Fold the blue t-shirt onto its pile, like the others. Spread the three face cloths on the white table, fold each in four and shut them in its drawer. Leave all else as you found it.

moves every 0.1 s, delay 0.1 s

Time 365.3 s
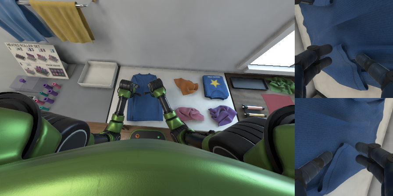C565 R504690361477574563475433570036t500473646i512526646m488526647e548651261 L474690359528574561469567432037t500528646i512474646m488474646e444652254 E503566

L501499500
R500500499
hold
L500500499
hold
R500500500 L501500500
R499501501499500499500 L502501502
R497503503499499499500 L504502504499500500500
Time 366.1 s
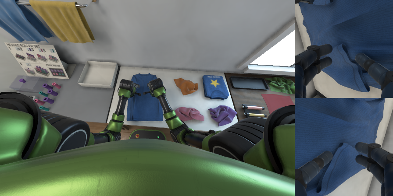C565 R504691362477574563475433570036t500473646i512526646m488526647e547651261 L474691360528574561469567432037t500528646i512474646m488474646e444652255 E503566

R495504504498499499500 L506504507498501501500
R495505506498499499500 L508505509497501501500
R495506508497498499500 L508505510497502502500
R495505509497498499500 L507505511497502502500
R496503509497498499500 L507503511497502501500
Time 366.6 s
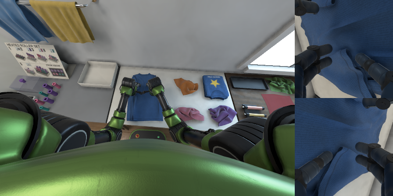C565 R502693364478577560473436572036t500473646i512526646m488526647e546650265 L477693363527577558467564431037t500528646i512474646m488474646e446652260 E503566

R496502509 L505502511
R497500509 L504501511499499502500
R497500510499502498500 L503500512
R498499511 L503500512
R498499512 L503500512
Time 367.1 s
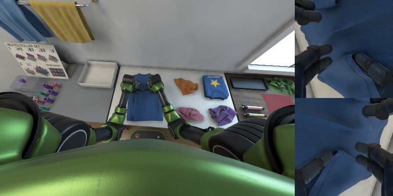C565 R502694369475578557471438573036t500473646i512526646m488526647e544648271 L478694368531578555465563431037t500528646i512474646m488474646e447651267 E503566

R498499511 L503501510
R498499510 L503500508
R498498508 L503500506
R498499505 L502500503
hold
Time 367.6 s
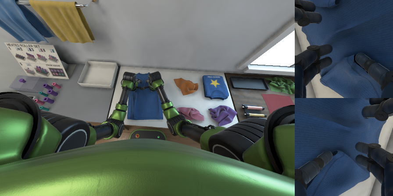C565 R502694374474578556471438573036t500473646i512526646m488526647e543647275 L479694373531578554465563430037t500528646i512474646m488474646e448650271 E503566

hold
hold
R500498499t500504500i500496500m500496500 L501499499t500495500i500504500m500504500
R502498499t500505500i500495500m500495500 L499498498i500505500
R504497497 L497498497i500505500m500505500
R507496496501503498500t500503499m500497499 L494497496t500494498i500504499m500504499
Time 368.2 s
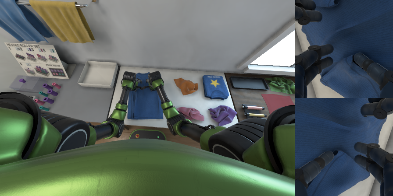C565 R502694374475579557471438573031t500476646i512524646m488523647e542647275 L478694373530578555465562430031t500524646i512476646m488476646e448650272 E503566

R509496495t500508497i500494498m500494498 L492496496500498501500t500499500i500501500m500502500
R512496494t500501500i500499500m500499500 L490496496501498501500
R513495493501501500500t500498501m500501501 L489496495501498500500
R514495494501502500500 L488496495501498500500
R514494494 L488495496
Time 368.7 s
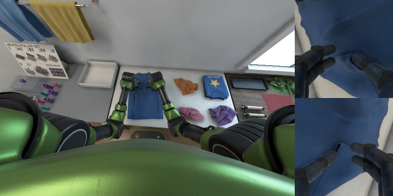C565 R506693372478578558472438573023t500480645i512520646m488520646e544648273 L475692372527578556466562430026t500522645i512479646m488479646e447650269 E503566

R514494495500503500500 L489494496500497500500
R512494497499507502500 L492494497499493498500
R511495498498513504500 L495495498498487496500
R509494499497517506500 L497495499497483494500
R509494499496519507500 L497495500497481494500
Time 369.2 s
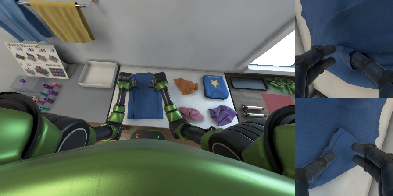C565 R512690371481578559480438576026t500478645i512520646m488521647e546649270 L470690371524578558474562426026t500522646i512479646m488479646e446651268 E503566

R508494499496519507500 L497494500496481493500
R508494499496519507500 L498494500496481493500
R507494500496519507500 L499495500496481493500
R506494500496520507500 L499495500497480493500
R505494500496520506500 L499496500496480493500
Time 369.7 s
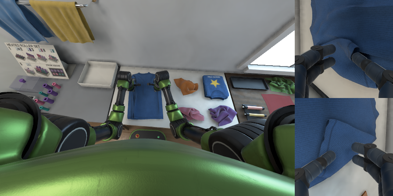C565 R516688371491580559511442581026t500478645i512520646m488521647e547649271 L469688371515580559504559419026t500522646i512479646m488479646e446650269 E503566

R505495500496520506500 L499496500496481493500
R504496501496519507500 L499497501496481493500
R504497501496519507500 L500497501496481494500
R503498500495518506500 L500498501495482494500
R502498500493517506500 L501498500493483495500
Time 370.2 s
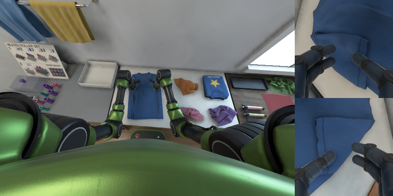C565 R518686371500584555541450576026t500478645i512520646m488521647e547648272 L468687372505582557535552422026t500522646i512479646m488479646e446650270 E503566

R502499500492515505500 L501499500492485496500
R502499501491514505500 L501499501491486496500
R502499501491514504500 L501499501490486496500
R502498501491514504500 L501499500489486496500
R502498501491514504500 L502499500489486496500
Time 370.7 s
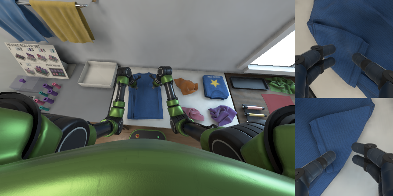C565 R519686372505590543563464569026t500478645i512520646m488521647e547647277 L468687372498589546557539428026t500522646i512479646m488479646e447649275 E503566

R502499501490514505500 L503499501490487496500
R502499501490514505500 L503500501490487496500
R502499501490513505500 L503500501490487496500
R501499500491513504500 L503501501489486496500
R501499501491513504500 L503501500489486496500
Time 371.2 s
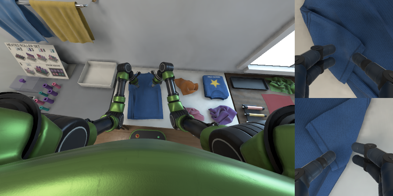C565 R520686372507596527579479557026t500478645i512521646m488521647e547644283 L469687372496595530574523437026t500522646i512479646m488479646e448647283 E503566

R501499501491514504500 L504501501490487497500
R502499501491513504500 L504501500490487497500
R501499500492512504500 L504501501491488497500
R501499500493511504500 L503502500492489497500
R501499501493510503500 L503502500493490497500
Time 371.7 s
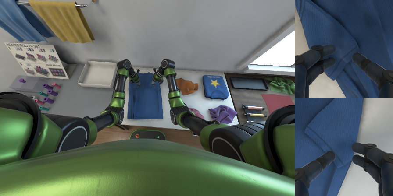C565 R521686372505599512590491542026t500478645i512521646m488521647e547642288 L471688372496599512587509451026t500522646i512479646m488479646e448644289 E503566

R501499500494509503500 L503502500494491497500
R500499500495507502500 L503501500495493498500
R500499500496506502500 L502501500496494498500
R500499500497504502500 L502501500497496499500
R501499500498503501500 L501501499497497499500
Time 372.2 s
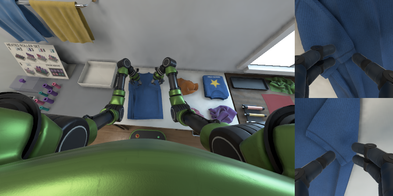C565 R521686372501600502595498530026t500478645i512521646m488521647e548640291 L472689373499600503593502462026t500522646i512479646m488479646e448643292 E503566

R500500499499502501500
hold
hold
hold
L501502499
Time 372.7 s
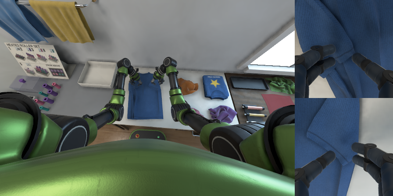C565 R520686373500600500596500527026t500478645i512521646m488521647e548640292 L473690373500600500594500465026t500522646i512479646m488479646e448642293 E503566

L502505498
L503508498
L504510497
L504511497
L504511497
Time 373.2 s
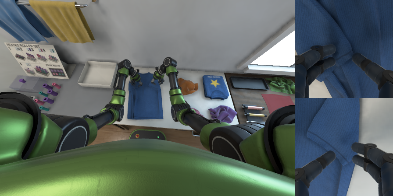C565 R520686372500600500596500527026t500478645i512521646m488521647e548640292 L474693372500600500594500465026t500522646i512479646m488479646e448643292 E503566

L503510498
L503507498
L502504498
hold
L500500499
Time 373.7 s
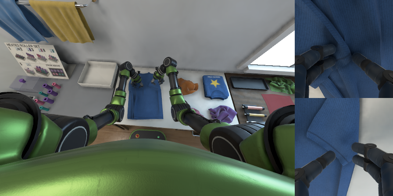C565 R520686372500600500596500527026t500478645i512521646m488521647e548640292 L475697371500600500594500465026t500522646i512479646m488479646e448643292 E503566

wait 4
L500499500
hold
hold
hold
Lt500496500i500504500m500503500
Lt500495500m500504500
Lt500495500i500505500m500504500
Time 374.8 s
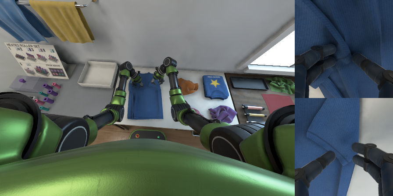C565 R520686373500600500596500527026t500478645i512521646m488521647e548640292 L475697372500600500594500465024t500521646i512479646m488480646e448643292 E503566

Lt500495500i500505500m500504500
Lt500495500i500505500m500504500
Lt500495500i500505500m500504500
Lt500495500i500505500m500505500
Lt500495500i500505500m500505500
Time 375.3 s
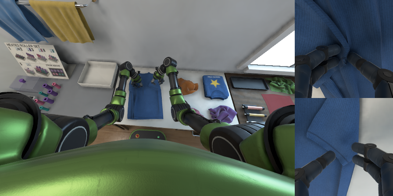C565 R520686373500600500596500527026t500478645i512521646m488521647e548640292 L475697372500600500594500465010t500513646i512486647m488485646e448643292 E503566

Lt500495500i500505500m500505500
Lt500495500i500505500m500505500
Lt500494500i500505500m500505500
Lt500494500i500506500m500506500
Lt500494499i500507499m500507499
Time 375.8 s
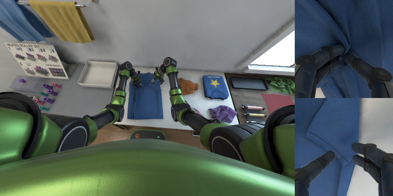C565 R520686373500600500596500527026t500478645i512521646m488521647e548640292 L475697372500600500594500465000t500507646i512492647m488491647e448643292 E503566

Lt500498499i500508499m500508499
Lt500495498i500505498m500504498
Lt500485493i500512495m500511495
R501499499 Lt500475486i500518490m500518490
Lt500470482i500523487m500523488
hold
Lt500471482
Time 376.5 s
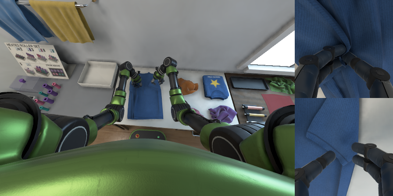C565 R521686373500600500596500527026t500478645i512521646m488521647e548640292 L475697372500600500594500465000t500506647i512494648m488493648e448643292 E503566

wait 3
R499499499 L500497499501499500500
L500495499
R498500499 L499491499502498500500
R497500499 L498487500503497499500
R495501500 L496485500503497499500
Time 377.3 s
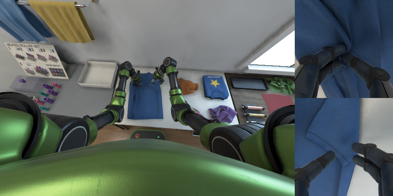C565 R520686372500600500596500527026t500478645i512521646m488521647e548640292 L475695372500600502594501466000t500506647i512494648m488493648e448643291 E503566

R493501500 L494484501504496500500
R492502500 L493485501504496500500
R491503500 L492486502503496500500
R490503501 L490487503502496500500
R489503501 L488487504502495500500
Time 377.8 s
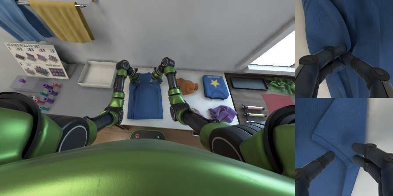C565 R517687373500600500596500527026t500478645i512521646m488521647e547640292 L472688373500600507596502472000t500506647i512494648m488493648e447644288 E503566

R488504501 L485488505502494499500
R486505501 L483489506501494499500
R483506502 L480490507501494500500
R482507502 L479490508501495500500
R482507502 L479491508501495500500
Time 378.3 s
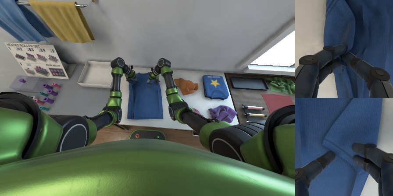C565 R510690374500600500596500527026t500478645i512521646m488521647e545639294 L464683376500600509598501481000t500506647i512494648m488493648e445644289 E503566

R483506502 L479493507501495500500
R486505502 L483495505501496500500
R490503501 L488496504
R494502499 L494497502501499500500
R498500499
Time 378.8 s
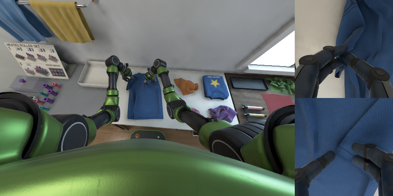C565 R504693375500600500596500527026t500478645i512521646m488521647e542637296 L456681379500599510599501487000t500506647i512494648m488493648e442643291 E503566

hold
hold
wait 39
R501502499
R501505499
R501507499
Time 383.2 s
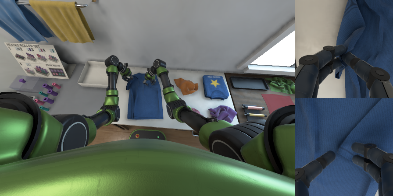C565 R503693375500600500596500527026t500478645i512521646m488521647e542637296 L456681379500599511599501487000t500505646i512494648m488493648e442643291 E503566

R500508499
R500508499
R500507499
hold
R500502499
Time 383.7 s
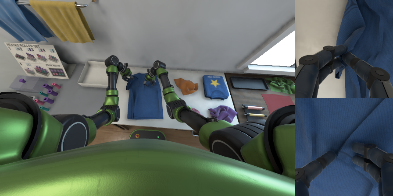C565 R503697375500600500596500527026t500478645i512521646m488521647e542637296 L456681379500599511599501487000t500505646i512494648m488493648e442643291 E503566

hold
hold
R501499499
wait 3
R501499499
hold
hold
Rt500505500i500496500m500495500
hold
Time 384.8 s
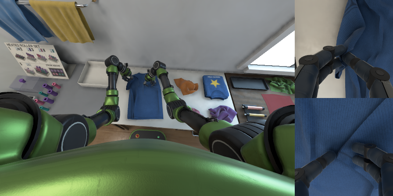C565 R504697375500600500596500527026t500478645i512521646m488521647e542637296 L456681379500599511599501487000t500505646i512494648m488493648e442643291 E503566

Rt500505500i500496500m500495500
Rt500505500i500496500m500494500
Rt500505500i500496500m500495500
Rt500505500i500496500m500494500
Rt500505500i500496500m500494500
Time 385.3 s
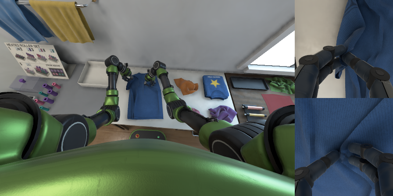C565 R504697375500600500596500527012t500485645i512515646m488513647e542637296 L456681379500599511599501487000t500505646i512494648m488493648e442643291 E503566

Rt500505500i500496500m500494500
Rt500505500i500495500m500494499
Rt500505500i500495500m500494499
Rt500505500i500495500m500494500
Rt500506500i500495500
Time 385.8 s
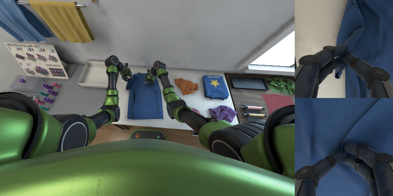C565 R504697375500600500596500527000t500492646i512509647m488506647e542637296 L456681379500599511599501487000t500505646i512494648m488493648e442643291 E503566

Rt500506499i500495500m500494499
Rt500502498i500494499m500496498
Rt500505498i500498499m500495498
Rt500514494i500491496m500488495
Rt500523488i500485492m500481491
Rt500529483i500480489m500476487
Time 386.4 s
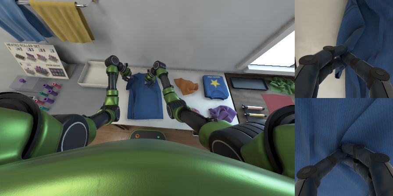C565 R504697375500600500596500527000t500493647i512506647m488506648e542637296 L456681379500599511599501487000t500505646i512494648m488493648e442643291 E503566

Ri500480489
hold
Rt500526483
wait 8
R502495499
R503490499
R506483500
R509480500
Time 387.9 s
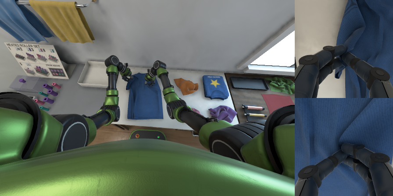C565 R504696375500600500596500527000t500496646i512505647m488505648e542637296 L456681379500599511599501487000t500505646i512494648m488493648e442643291 E503566

R512479501500503500500
R514480501500506500500
R516482501500508500500
R518483501500508500500
R517487500500507500500
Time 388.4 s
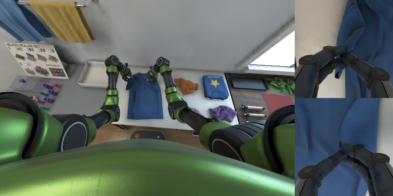C565 R509687376500600500598500521000t500496646i512505647m488505648e544638295 L456681379500599511599501487000t500505646i512494648m488493648e442643291 E503566

R514491500500506499500
R509495500
hold
hold
hold
